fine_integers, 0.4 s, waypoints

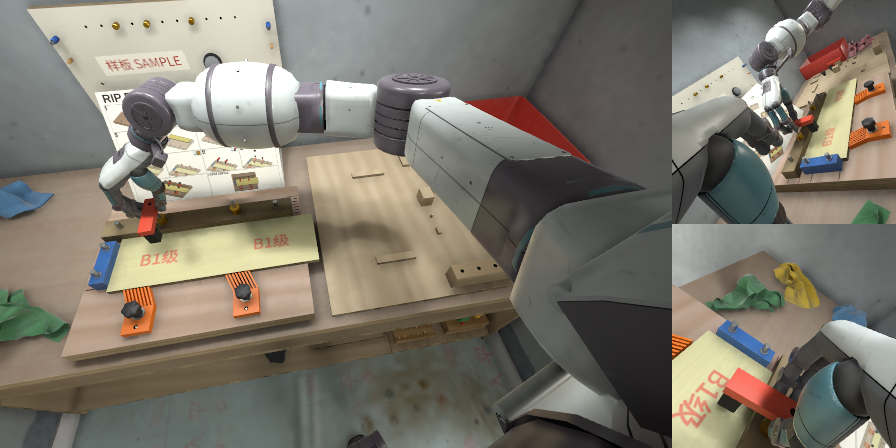R 722 148 135, 0 1 -100, 25 97 0, 22, tips 21 38 153, 34 81 154, 9 81 154. L 636 511 241, 9 -33 -94, -22 91 -35, 119, tips 21 14 152, 30 -130 154, 6 -130 154. Base. Head -27 54. Camera 143 -34 654, 53 -27 -81, -46 -89 0
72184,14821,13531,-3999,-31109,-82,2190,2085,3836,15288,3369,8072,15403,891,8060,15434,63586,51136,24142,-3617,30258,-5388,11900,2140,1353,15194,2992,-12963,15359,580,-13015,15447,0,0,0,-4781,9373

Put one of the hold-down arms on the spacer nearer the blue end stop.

72175,14845,12363,-4128,-31039,-257,699,2261,6438,14390,3140,6819,15022,806,6662,14822,63584,51128,24135,-3618,30259,-5387,11900,2137,1351,15194,2994,-12958,15361,580,-13010,15449,-3,-1,-1,-4770,9374
